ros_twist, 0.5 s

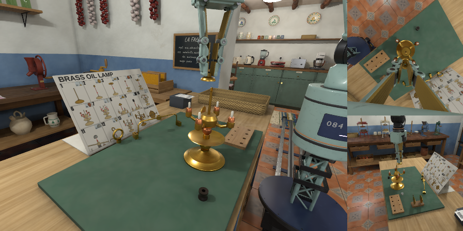R 684 -456 313, 0 -1 -100, 70 -71 0, 17. Camera 1181 -260 355, -79 -50 -35, -55 84 3

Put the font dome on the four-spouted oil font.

twist: {linear: {x: 0.035, y: 0.038, z: -0.018}, angular: {x: 0.00, y: 0.00, z: 0.00}}
gripper: {position: 0.010}
